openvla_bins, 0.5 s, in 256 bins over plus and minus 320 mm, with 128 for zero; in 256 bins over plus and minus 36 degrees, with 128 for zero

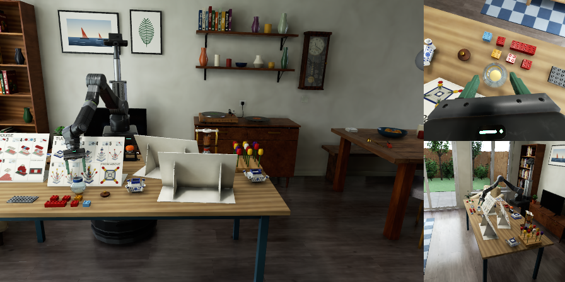R -744 165 1567, 23 95 -21, -87 11 -48, 69. Base. Camera 732, 3 -96 -27

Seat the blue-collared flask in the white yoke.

131 142 127 127 129 129 160 128 128 128
